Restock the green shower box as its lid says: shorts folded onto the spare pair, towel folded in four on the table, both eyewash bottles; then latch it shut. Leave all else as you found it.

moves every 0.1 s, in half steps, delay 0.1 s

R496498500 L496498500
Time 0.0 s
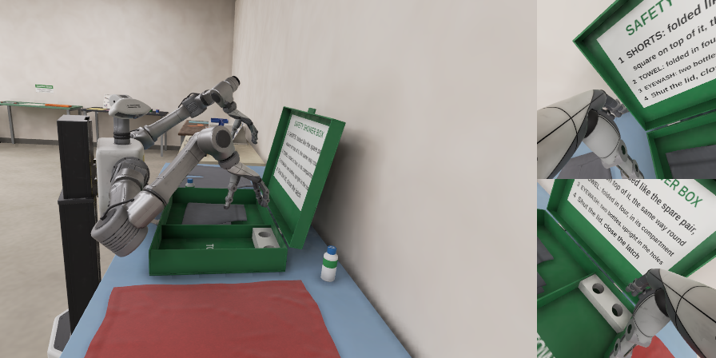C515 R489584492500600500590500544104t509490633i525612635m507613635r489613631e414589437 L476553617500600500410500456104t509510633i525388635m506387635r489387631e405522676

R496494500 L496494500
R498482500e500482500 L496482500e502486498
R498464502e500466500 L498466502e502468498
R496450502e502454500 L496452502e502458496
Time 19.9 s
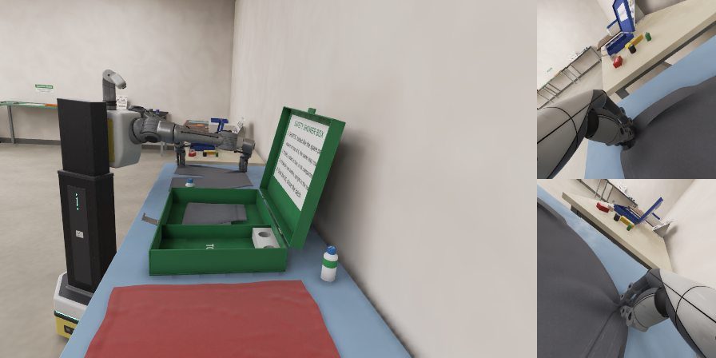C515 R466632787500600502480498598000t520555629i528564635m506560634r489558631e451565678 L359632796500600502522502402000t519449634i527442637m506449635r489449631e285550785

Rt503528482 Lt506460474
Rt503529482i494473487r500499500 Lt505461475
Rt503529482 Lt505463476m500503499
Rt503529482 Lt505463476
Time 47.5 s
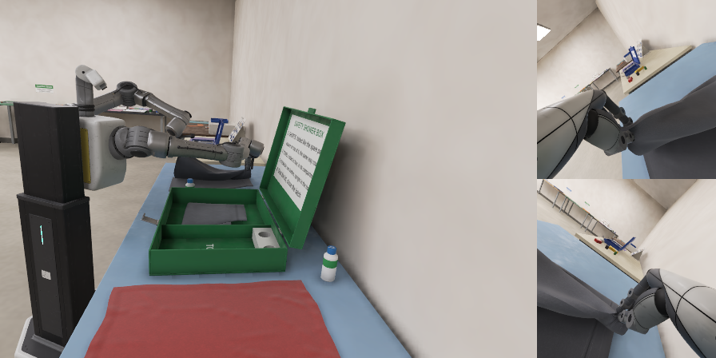C515 R478612729493594533482466592000t517544634i526555636m505554637r489551631e464568605 L383592694495597526521526406000t518454632i527441637m502447634r489450631e316514680

R493496514t506542475 Lt505463478 B493495500
R493496512t506542475 Lt505463478 B494496500
R494496508t506542475 Lt505463478 B495497500
R494496506t506542475 Lt505463478 B496498500
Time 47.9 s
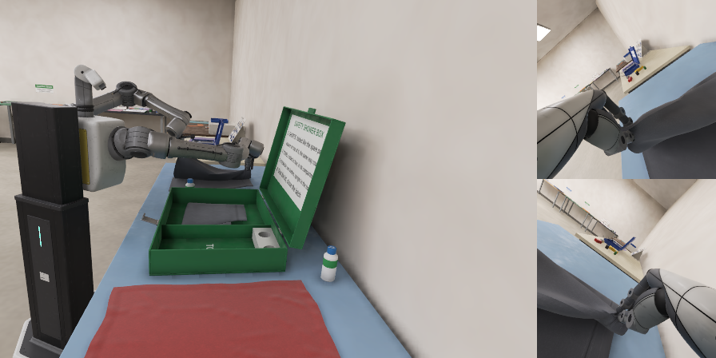C515 R478612729493594533482466592000t517544634i526555636m505554637r489551631e463568605 L384592690495597525521526406000t518454632i527441637m502447634r489450631e317514677

R494496504t506542475 Lt505463478i492530485 B497499500
Rt506542475 Lt505463478
Rt506542475 Lt505463478
R498498498t506542475 Lt505463478
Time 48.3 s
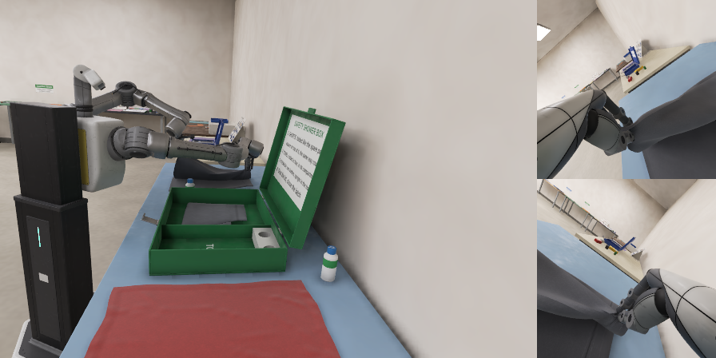C515 R478612729493594534482466592000t517544634i526555636m505554637r489551631e463568605 L384592689495597525521526406000t518454632i526441637m502447634r489451631e317514675

Rt506542475 Lt505463478
Rt506542475 Lt505463478
Rt506542475 Lt505463478
Rt506542475 Lt505463478
Rt506542475 Lt505463478
Rt506542475 Lt505463478
Rt506542475 Lt505463478
Rt506542475 Lt505463478
R496498496t506542475 L498502494t505463478
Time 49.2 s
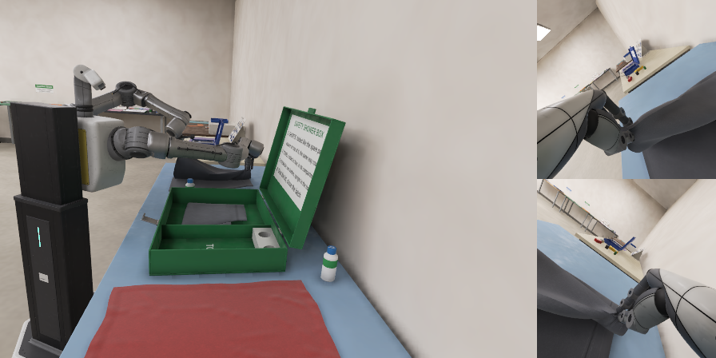C515 R478612729493594534482466592000t517544634i526555636m505554637r489551631e463568605 L384592689495597525521526406000t518454632i526441637m502447634r489451631e317514675

R497500490t506542475 L499508488t505463478
R501502486502500500500t506542475 L501514480t505463478
R501504482t506542475 L502520472t505463478
R501508480t506542475 L502528468t505463478
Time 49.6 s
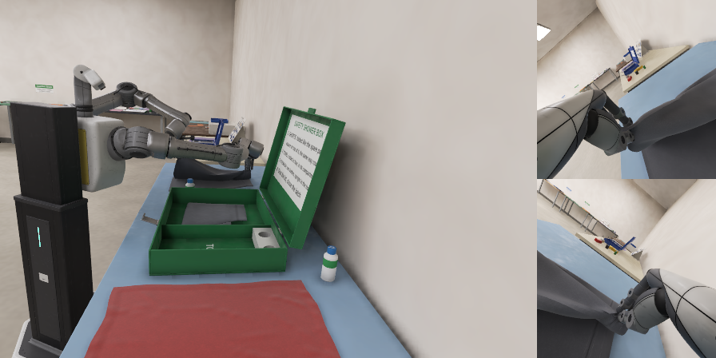C515 R478613728493594534482465592000t517544634i526555636m505554637r489551631e463569604 L384594687495597525521526406000t518454632i526441637m502447634r489451631e319515675

R503510478502500500500t506542475 L502534466498500500500t505463478
R503512478t506542475 L502536466t505463478
R503514478502500502500t506542475 L502540466t505463478
R501516478502500502500t506542475 L502544466t505463478
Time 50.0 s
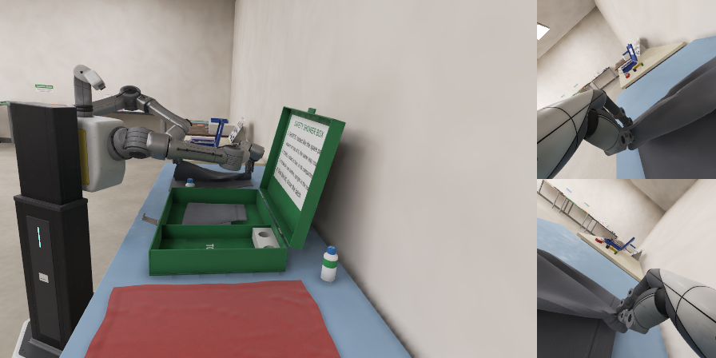C515 R479615724493593535482464592000t517544634i526555636m505554637r489551631e465570599 L385601680494597525521525406000t518454632i526441637m502447634r489451631e324519673

R501518480504500500500t506542475 L502546468498500500500t505463478
R501520482t506542475 L500546470t505463478
R501520486502500500500t506542475 L498546472496500498500t505463478
R501520486502500502500t506542475 L499546476494502498500t505463478
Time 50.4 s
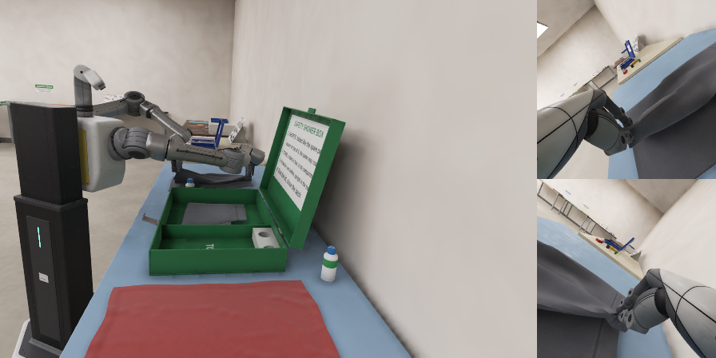C515 R480620720493593537482462591000t517544634i526555636m505554637r489551631e466573595 L386611673494597524521525405000t518454632i526441637m502447634r489451631e329526671

R499520488504500502500t506542475 L499548478494500498500t505463478
R499522490t506542475 L499544482494500498500t505463478m503512494
R500520492502500500500t506542475 L497540484494500498500t505463478
R500516492t506542475 L495534488496500498500t505463478
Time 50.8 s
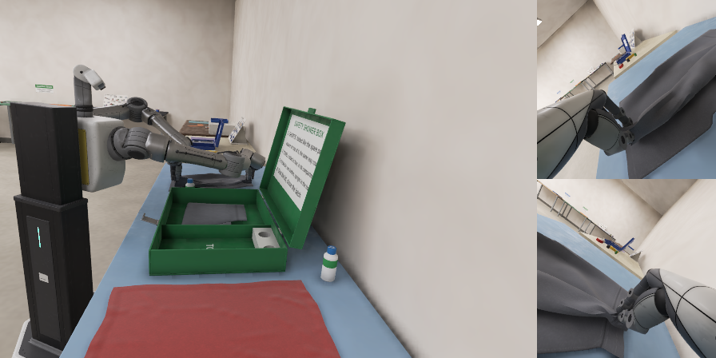C515 R481624718492592539482460590000t517544634i526555636m505554637r489551631e466576593 L387621669495598520521521405000t518454632i526441637m503447634r489451631e332533671

R498512494502500500500t506542475 L495528490496500498500t505462478i492531485m502513493
R498506496t506542475 L498518494t505462478
Rt506542475 L498508496t505462478
R498500498t506542475 Lt505461477
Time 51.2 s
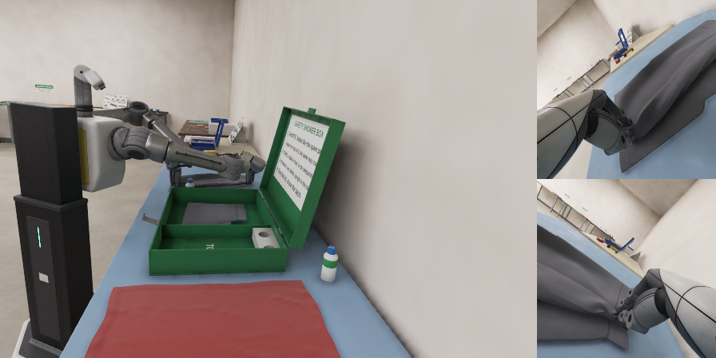C515 R481628717492591540482459590000t517544634i526555636m505554637r489551631e466578592 L387628666496598517521517404000t518455633i526441637m504447635r489449632e333537671

Rt506542475 Lt505461477m501514492
Rt506542475 Lt505461477
Rt505539478i492475487m500485491r500501500 Lt505464480i492529486m501512493r500499500
R496498498496500498500t503525489i496485493m501493495r500504500 Lt502477490i495518492m501505496r500495500
R496496498492500498500t501508498i498498498m501501497r500506500 L498498498498500498500t500495499i498506497m502498499r500495500
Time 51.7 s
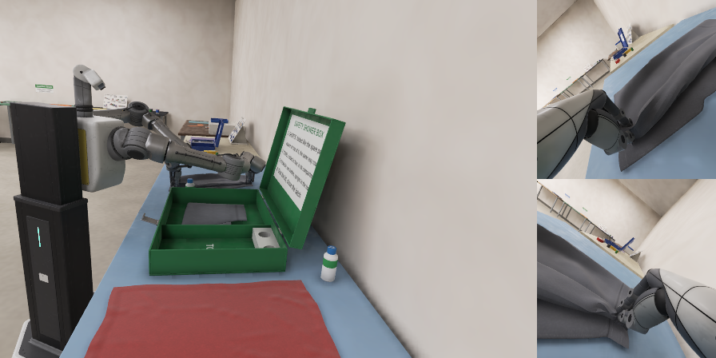C515 R481628717492591540482459590000t517544634i526555636m505554637r489551631e466579592 L387628666496598517521517404000t518455633i526441637m504447635r489449632e333538671

R498496498492500498500t499496501i499509501m500508499r500509500 L498498498496500498500t499507501i499496498m502490500r500491500
R498496498492500498500t500499501i496504500m500502499r500504500 L498498498t499505502i500501498m502495500r500494500
R498496496492500496500t499496501i497504499m500504499r500505500 L498498496498500500500t498508502i499498498m502494500r500493500
R498496494492500496500m500502500 L500496494498500500500
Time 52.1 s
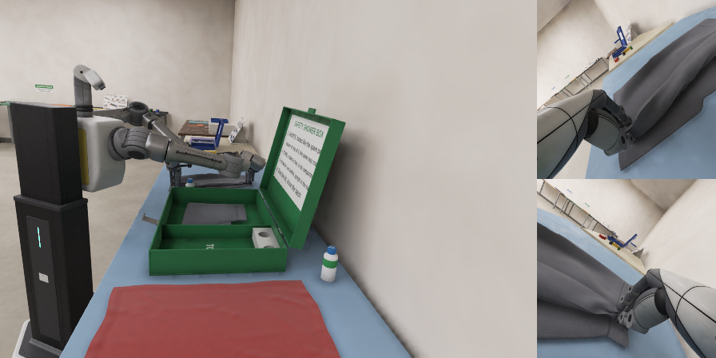C515 R481629717493594534482465592002t517542634i526560636m506560635r489559631e466577594 L387628666497599515521515404003t517459634i525439635m506439635r489441631e332538672

R498494494494500498500t499494500i499506500m500505500r500506500e499488512 L500496494498500498500t499505500i500495500m501493500r500494500
R498494494494500498500t500497500i500502500m500501500r500502500 L498498492498500498500t500501500i500498501m500498500r500498500
R500494494492500498500t499496499i501504500m500504500r500504500 L498498492496500500500t500503499i500496501m499497500r500496500
R498496492492500498500t500499500i501501500m500501500r500502500 L500498492t500501499i500498500m499500500r500498500
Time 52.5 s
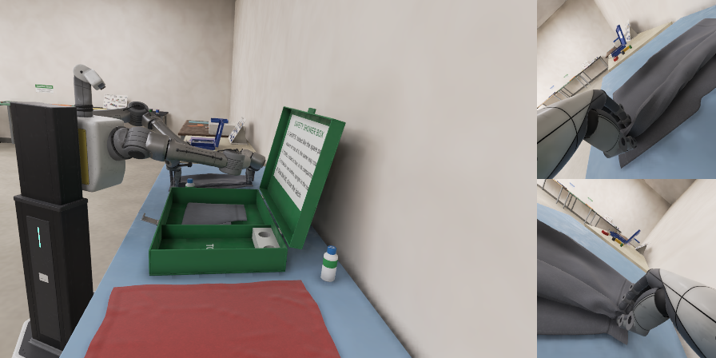C515 R482628716494595529481470594010t516537635i524564635m507564635r489564631e466574594 L387628665497599514521514403013t516464635i525436635m507434635r489435631e332538672

R498496492492500498500t499496500i500505500m500505500r500505500 L500496492498500498500t499505500i500495500m499496500r500495500
R497496490492500498500t500498500i500502500m500502500r500502500 L499496490498500498500t500502500i500498500m500499500r500499500
R497494490492500498500t499495500i500505500m500505500r500505500 L499496490t499504500i500496500m500496500r500496500
R499494488492500498500t500498500i500501500m500501500r500501500 L499498488496500500500i500498500m500498500r500498500
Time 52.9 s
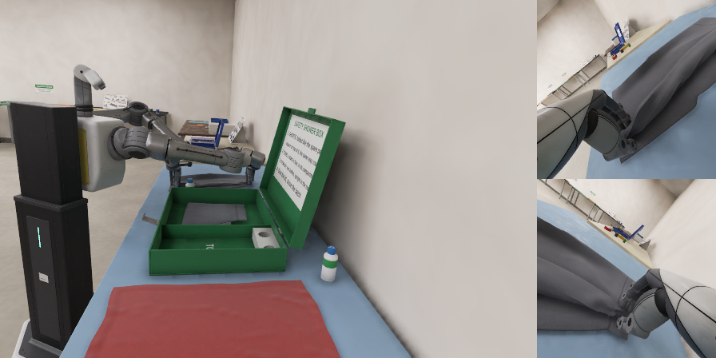C515 R482628714495597523481476595017t516534634i525567635m507568635r489568631e466572595 L387628663498599511521512403020t516467634i525432635m506431635r489431631e332538672

R501494484492500496500t499495500i500504500m500504500r500504500 L501496486494500498500t499505500i500495500m500495500r500494500
R501494480492500496500t500498500i500502500m500502500r500502500 L501496482492500498500t500502500i500498500m500498500r500498500
R502492472492500498500t499495500i500505500m500505500r500505500 L503494476492500498500t499504500i500496500m500496500r500496500
R502490468490500499500t500499500i500501500m500502500r500502500 L502494474492500496500t500502500i500498500m500498500r500499500
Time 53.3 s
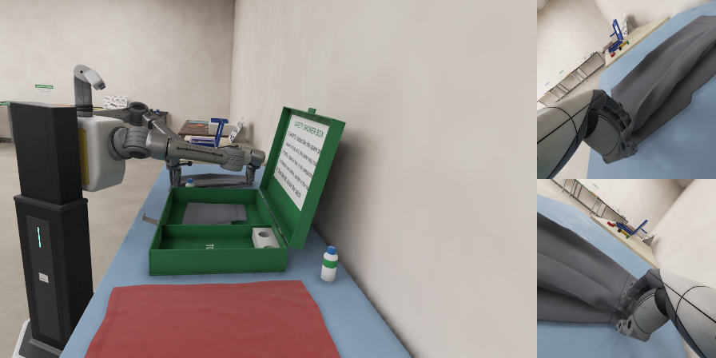C515 R482628711497598518481482596025t515530634i525571635m507571635r489572631e467569594 L388628660498600507522508403027t515471634i525427635m506427635r489427631e332538672

R502488470490500499500t499496500i500504500m500504500r500504500 L502492474492500496500t499505500i500495500m500495500r500495500
R501486478490500499500t500498500i500501500m500501500r500501500 L501490480494500498500t500502500i500499500m500499500r500498500
R499484486490500497500t499495500i500505500m500505500r500505500 L501486488494500498500t499504500i500496500m500496500r500495500
R498476494490500497500t500498500i500501500m500501500r500501500 L500478496t500502500i500499500m500499500r500498500
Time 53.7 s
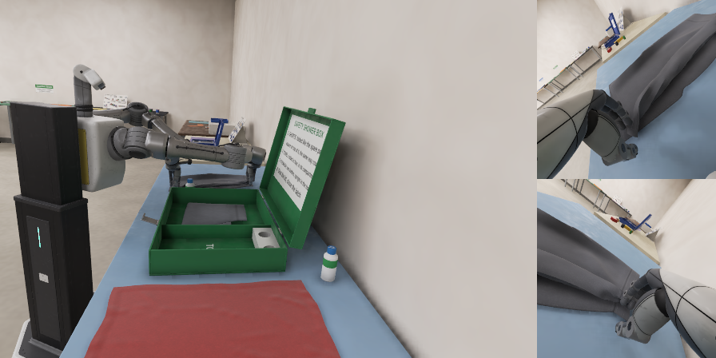C515 R484626705498599511481489598032t515527634i525575635m507575635r489575631e468566591 L389626655500600502522502402035t514475634i525423635m506423635r489423631e332538672

R496464498490500499500t499496500i500504500m500504500r500504500 L500466502t499505500i500495500m500495500r500495500
R494456500490500499500t500499500i500501500m500501500r500501500 L502456504t500502500i500499500m500499500r500499500
R492452498492500498500t499495500i500505500m500505500r500505500 L502452506t499504500i500496500m500496500r500496500
R490452499494500498500t500498500i500502500m500501500r500501500 L501450510t500501500i500499500m500499500r500499500
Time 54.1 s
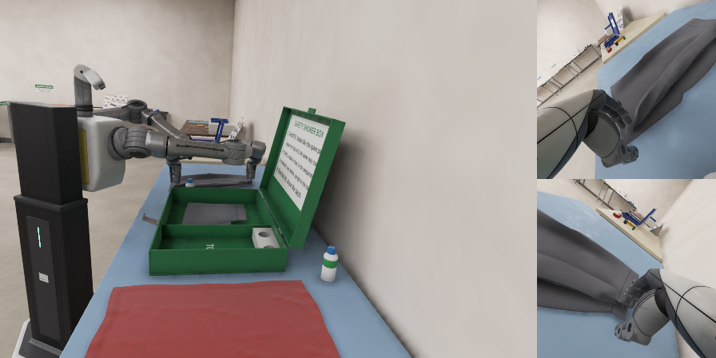C515 R483620704499600503481497598039t514523634i525578635m507578635r489579631e468562593 L390620655500600500522500402042t514479634i525420635m506420635r489419631e330534673

R490450501t499496500i500504500m500504500r500504500 L499450516t499504500i500496500m500496500r500496500
R486450501t500499500i500501500m500501500r500501500e497476510 L499452522t500502500i500498500m500498500r500499500e482482509
R484450503t499496500i500504500m500504500r500504500 L498452526t499503500i500497500m500497500r500497500
R482448503t500498500i500501500m500501500r500502500 L496450532r500499500
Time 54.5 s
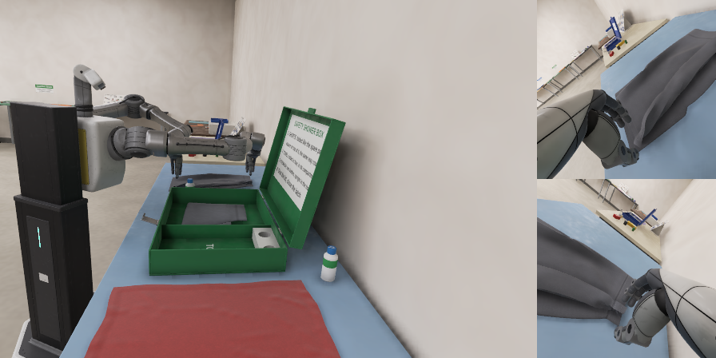C515 R482610704500600501481499598046t513520634i525582635m507582635r489582631e468557594 L390610659500600500522500402049t513482634i525417635m507417636r489416631e327528674

R480446505t499497500i500503500m500503500r500503500 L494448538t500502500i500498500m500498500r500498500
R478446505 L494448542t500502500i500498500m500498500r500498500
R474446505498500500500t500498500i500502500m500503500r500502500 L493446547
R478454505 L492456541
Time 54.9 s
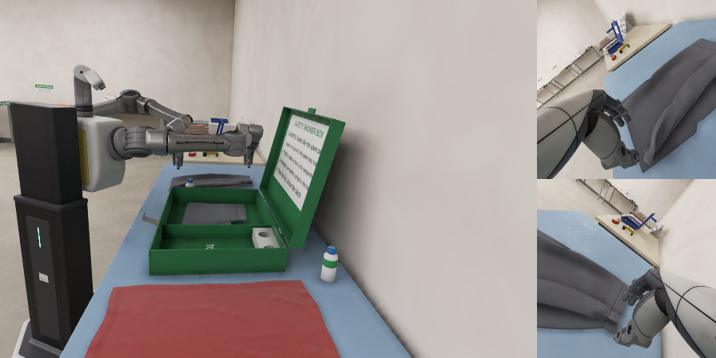C515 R478599705500600501481499598052t513517634i525585635m507585636r489585631e468552594 L390599667500600500522500402053t513484634i525415635m507415636r489414631e321522676

R486476503i500501500 L495476520
R496492500 L498494504
L500500498500500500500
R498498498
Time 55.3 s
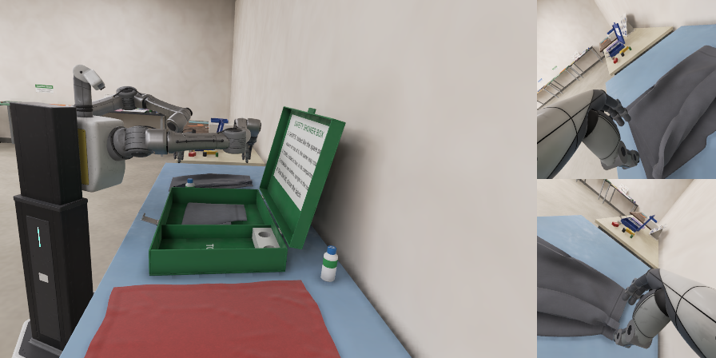C515 R476593706500600500481500598054t513516634i525586635m507587636r489586631e468550596 L389593672500600500522500402054t513484634i525414635m507414636r489413631e318519678

R490504507500496498500t500499500i500501500r500501500 L509504512498500498500
R483518521496492498500 L534516540492498496500
R478530533492490496500r500501500 L554526563486494497500t500501500i500499500m500499500r500499500
R478534535490488497500 L558532569484494495500
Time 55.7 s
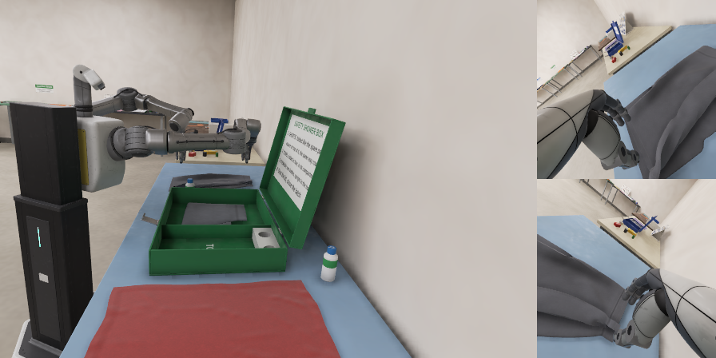C515 R474595708500600499478501597055t513515634i525586635m507587636r489587631e466551599 L393595676501600497522497403054t513484634i525414635m507414636r489413631e319522678

R480532531490488497500t500499500i500501500m500501500r500501500 L556532561486494493500t500501500
R479528525492488496500 L551530551486494493500i500499500
R481530519492488494500r500501500 L545530544486494493500t500501500m500499500r500499500
R485532517492488494500 L538532540486496493500
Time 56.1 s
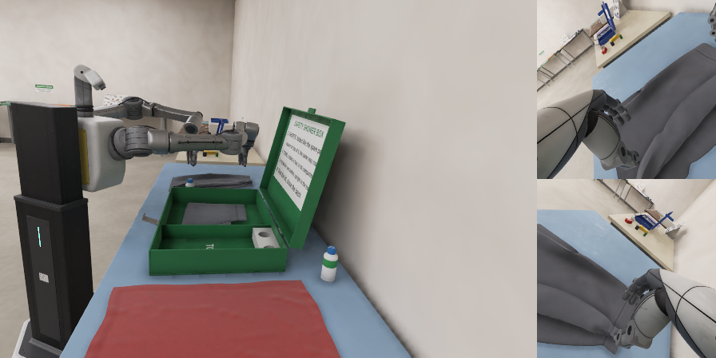C515 R471603715503600491469509595056t513515634i525587635m507587636r489588631e461554610 L406602689503599485527484405056t513485634i525413635m507413636r488412631e325532677

R487532517492488496500t500499500i500501500m500501500r500501500 L532534536488496493500t500501500i500499500r500499500
R487532515492488496500 L526534529488494493500
R490526507492490496500 L515526517490494493500
R494510500 L506514506e510538495
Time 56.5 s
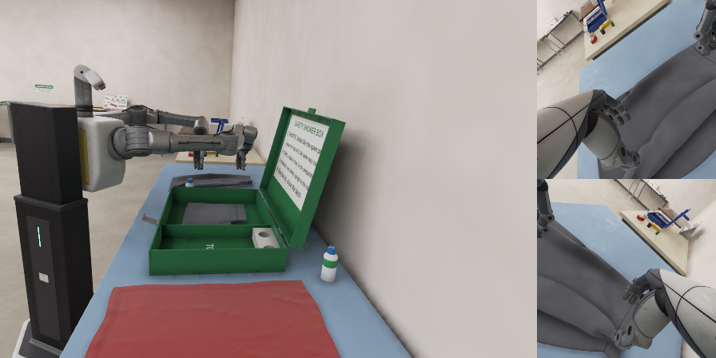C515 R468611719506599485461516591058t513514634i525588635m507588635r489589631e456557619 L413609696507596474530473408058t513486634i525412635m507412636r488411631e331542674

Re491494511 L500502498500500498500e504536498
Le506538500
R498500498t500499500 L496502498498500498500t500501500m500499500r500499500
R496518500498496498500 L498518502494498498500
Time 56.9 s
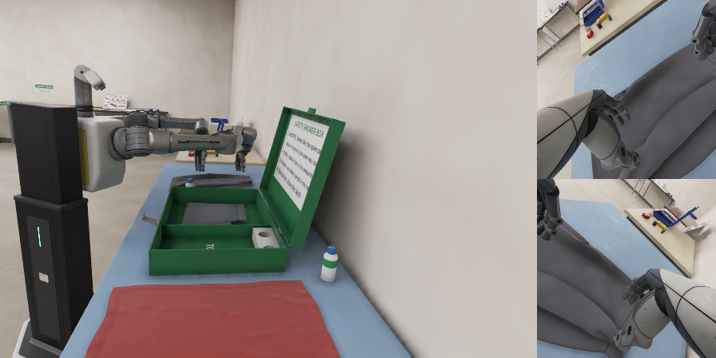C515 R468612719508598483459518590058t513514634i525588635m507588635r489589631e455557621 L415611697509595472530470409058t513486634i525412635m507412636r488411631e331549674

R496530500496492498500 L500532502492496498500
R496538496 L500540496
R498540492 L496542492
R499540488 L495540486
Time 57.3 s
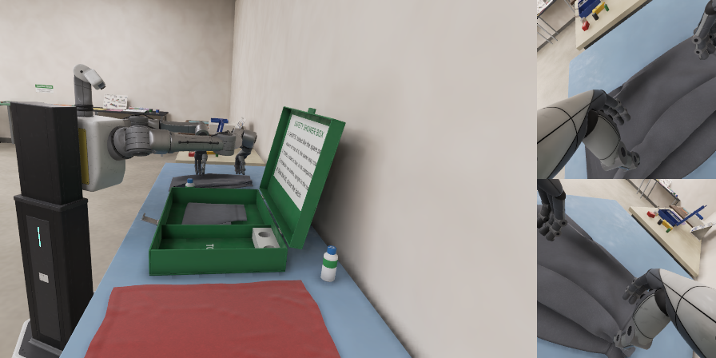C515 R468617719509598482456520588059t512513634i525588635m507588635r489589631e453559623 L415616697511594468531466411059t512487634i525412635m507411636r488411631e332554673

R499534486 L497536484
R499524484 L497528484
R499514484 L497516482500500498500
R499506482 L499506478
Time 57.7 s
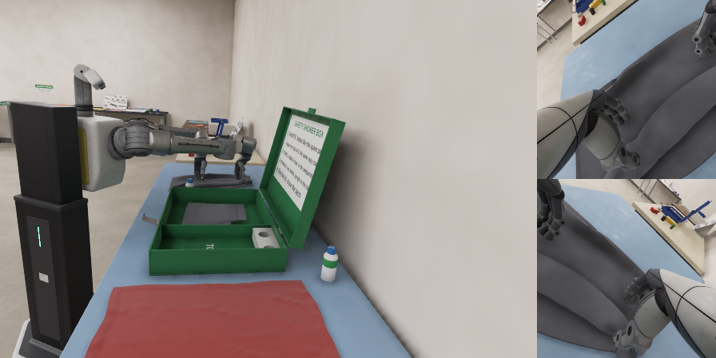C515 R469626717509598482456520588059t512513634i525588635m507588635r489589631e454564621 L415625695511594468531466411059t512487634i525412635m507411636r488411631e332558673

R501500478 L500500474
R500498474 L504498468
R502498472 L504496466
R502498472 L504496462
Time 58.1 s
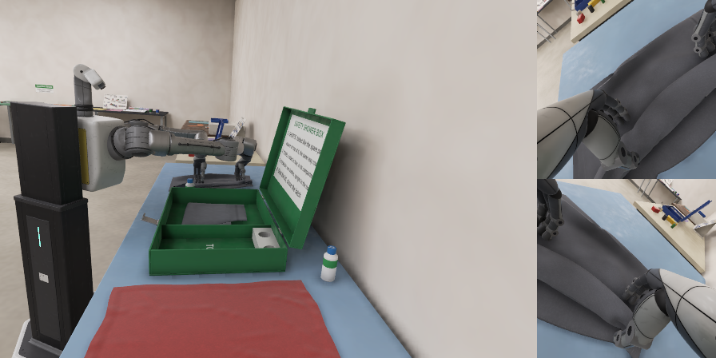C515 R469627713509598482456520588059t512513634i525588635m507588635r489589631e458564616 L416627689511594468531466411059t512487634i525412635m507411636r488411631e332559673

R504496472 L504498462
R502498470498500500500 L504500460
R504498468 L506498460
R504498468 L506498462
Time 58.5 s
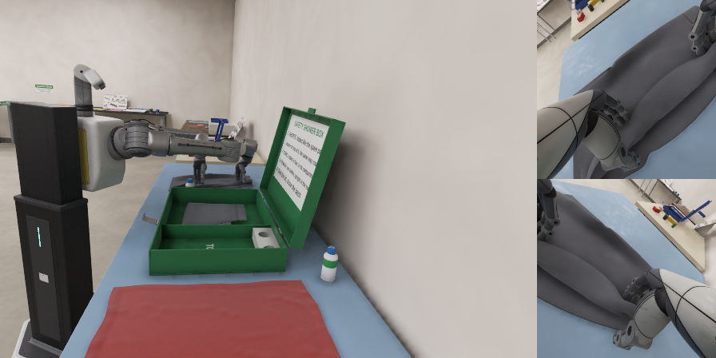C515 R470627707509598482456520588059t512513634i525588635m507588635r489589631e461564610 L418627681512594468531466411059t512487634i525412635m507411636r488411631e333559672

R502496470 L504498464
R502498470 L502498466
R502498472 L502498466
R504496470 L504498466
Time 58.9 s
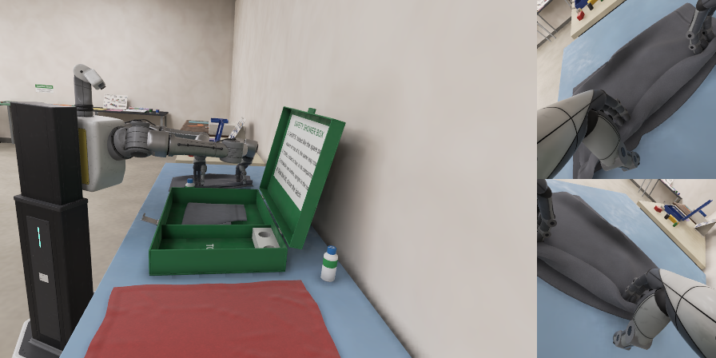C515 R472627700509598481456521588059t512513634i525588635m507588635r489589631e464563603 L419627674512594468531466411059t512487634i525412635m507411636r488411631e335559670

R502496468 L504496468
R504498468e509494477 L504496468
R502496470e507494480 L504496468
R504496470e507494480 L502498468e515508485
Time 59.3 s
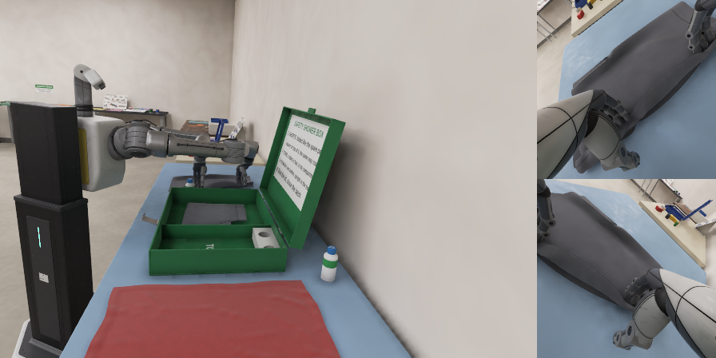C515 R473628694509598481456521588059t512513634i525588635m507588635r489589631e467562597 L421626667511594468531466411059t512487634i525412635m507411636r488411631e337559668

R502496472 L502498470e515508485
R502498474 L502498474e509508487
R503494480 L501494478
R499496484 L499496480
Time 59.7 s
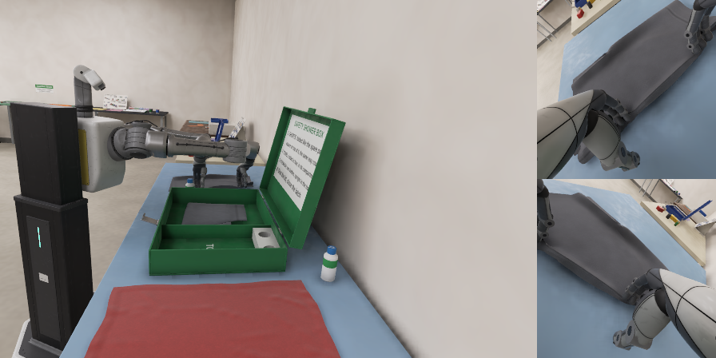C515 R474627688509598481457521588059t512513634i525588635m507588635r489589631e469560591 L422626661511594468531466411059t512487634i525412635m507411636r488411631e338559666

R499492488 L499492482e511490489
R499480490 L495480484e506474496
R500468492 L487468485e498462504
R498456494 L479456487e496454508
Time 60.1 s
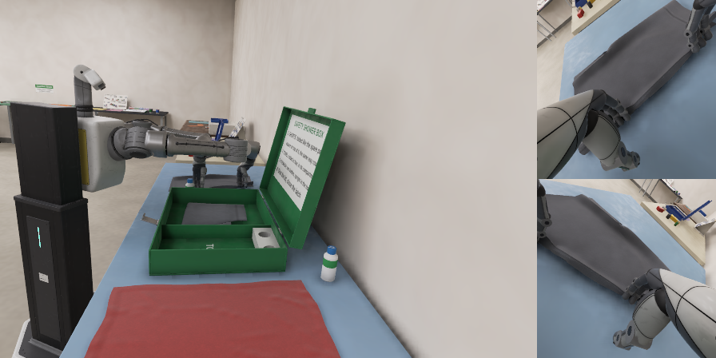C515 R475626686509598481456521588059t512513634i525588635m507588635r489589631e470559588 L422625657511594468531466411059t512487634i525412635m507411636r488411631e339557666

R498450496500502500500 L477450489e490448509
R498448496502504500500 L477448491504502502500e494444502
R496450500504506502500 L476448495508504504500e500440496
R492448504506512502500 L474448501512506505500e498432492
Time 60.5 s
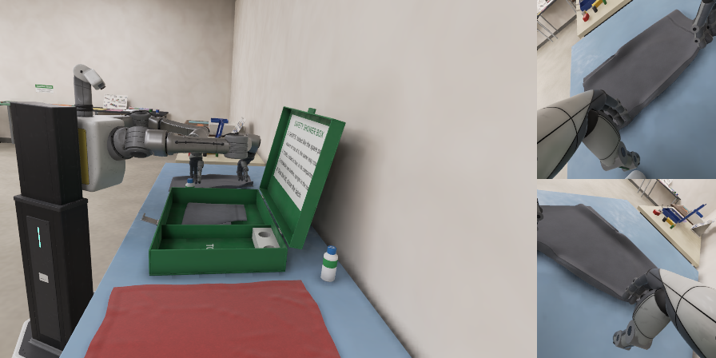C515 R475616685509598482458520588059t512513634i525588635m507588635r489589631e470554586 L418615655511594469531467411059t512487634i525412635m507411636r488411631e337545668

R491446511508516504500 L473448512516508505500e497432490
R485444517508518504500 L469448522520508507500
R481444521508518504500 L468446528520508507500
R479442525510518503500 L464444536518508507500
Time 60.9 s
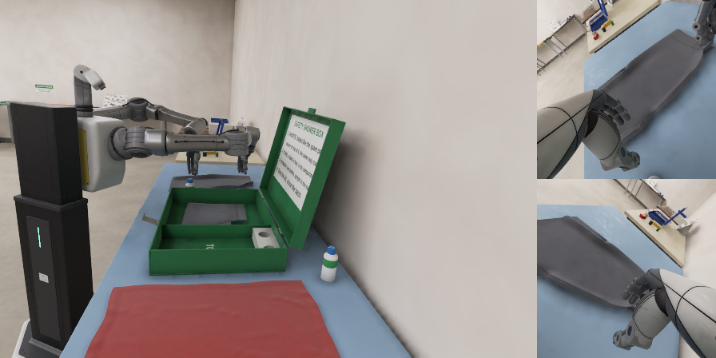C515 R473605687505599486467514593059t512513634i525588635m507588635r489589631e470550585 L412605658507598480527479406059t512487634i525412635m507411636r488411631e335530667

R479446525508516502500 L468450534516508507500
R487466515 L481470519510504503500
R494488504502502500500
L498500498
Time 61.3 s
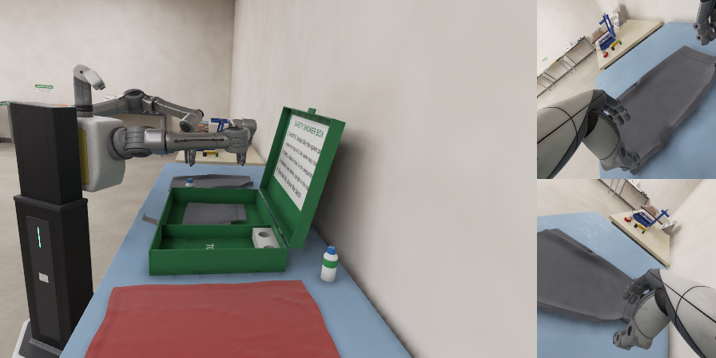C515 R470596692502600491477509597059t512513634i525588635m507588635r489589631e470547586 L407595665502600491523491403059t512487634i525412635m507411636r488411631e331521668

hold
hold
hold
hold
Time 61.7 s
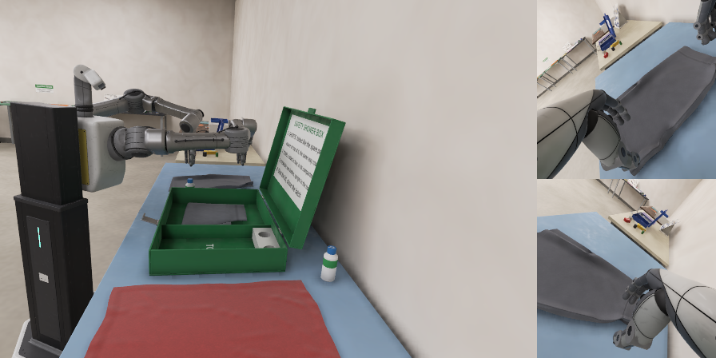C515 R470595693502600491477509597059t512513634i525588635m507588635r489589631e470547585 L407595665502600491523491403059t512487634i525412635m507411636r488411631e331521668

hold
R484498495500496500500 L484498505500496500500i500499500
R467498492502492502500i500501500m500501500r500501500 L469498512502492502500t500501500
R453498491502490502500 L455498517502490502500
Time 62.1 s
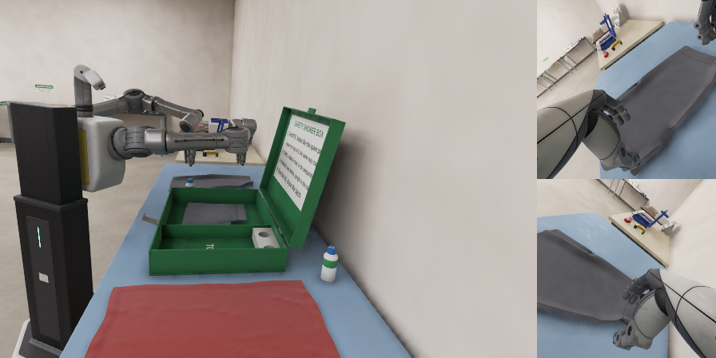C515 R469595692502600491476509597059t512513634i525588635m507588635r489589631e470547585 L406595665502600491524491403059t512487634i525412635m507411636r488411631e330521669

R447498491502488502500t500499500 L449498521500488500500i500499500m500499500r500499500
R439498489502484502500 L443498525500486500500
R433498490502482502500i500501500m500501500r500501500 L439498528502484502500t500501500i500499500m500498500r500498500
R427498488502480502500e500500500 L434498530502482502500i500499500m500499500r500499500
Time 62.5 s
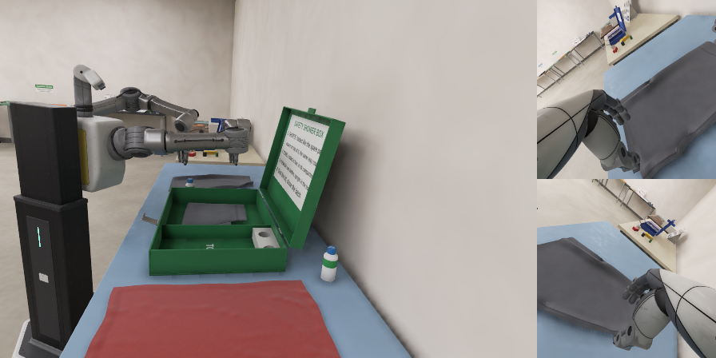C515 R458595691502600493467507594060t512513634i525589635m507589635r489590631e471548583 L395595670503600492532492406061t512488634i525411635m507411635r488410631e323520674

R421496487502480504500t500499500r500501500e498496506 L428498532500482502500t500502500i500498500m500499500r500499500
R415496485502478504500 L422498535500480504500m500499500r500499500
R413498485502476504500i500501500m499501500r500501500 L418498535502478504500
R411498485502476504500 L416496537502478502500t500501500m500499500r500499500
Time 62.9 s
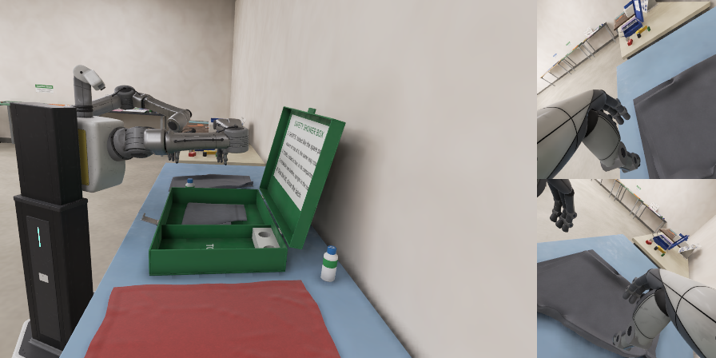C515 R442595688501600496453504588062t512512634i525590635m507590635r489591631e471547583 L381596677503600494545493411064t512489634i525409635m507409635r488409631e312518681

R409498483502476504500t500499500i500501500m500501500r500501500 L414498539502478502500t500502500i500499500m500498500r500498500e441488525
R407498483504476504500m500501500r500501500 L412500539502478504500e441482519
R407498483504474504500t500498500i500501500m500501500r500501500 L414498539502478504500i500498500m500498500e441490519
R407498483502474504500m500501500 L414498539502478504500t500501500r500499500
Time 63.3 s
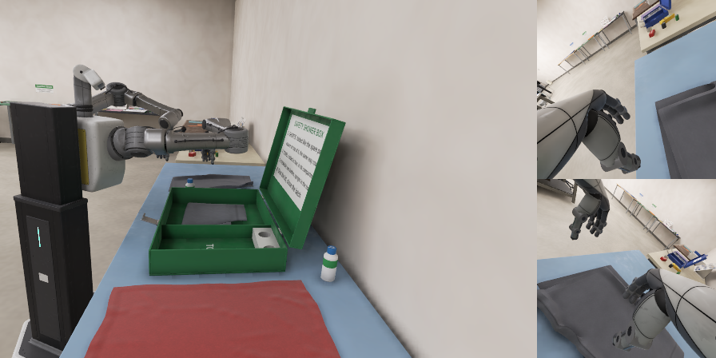C515 R423595685500600498438501578064t512511634i525591635m506591635r489592631e470548586 L363595686503600496559495419067t512491634i525408635m507407635r488407631e299515686

R407498485502476504500i500501500m500501500r500501500 L414498539500476504500t500502500i500498500m500499500r500499500
R409498483502476504500 L414498539500478502500r500499500
R413498483502476504500t500499500i500501500m500501500r500501500 L418498537502478502500m500499500r500498500e444478501
R415498485502478504500r500501500 L422498535502480502500e452472495
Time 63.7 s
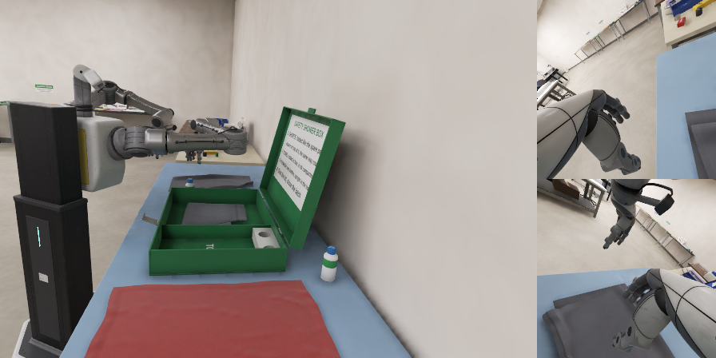C515 R403595682498600500424498565066t512510634i525592635m506592635r489592631e469551592 L345595694502600497572497430070t512492634i525406635m507406635r488406631e284514690

R421498485504480504500i500501500m500501500r500501500 L428496532502480502500t500501500i500499500m500498500
R425498486502480504500 L430498530502482502500
R431498490502482504500t500499499i500501500m500501500r500501500 L433500528502484504500t500501500i500498500r500499500
R437498490502484502500 L441500525500486502500
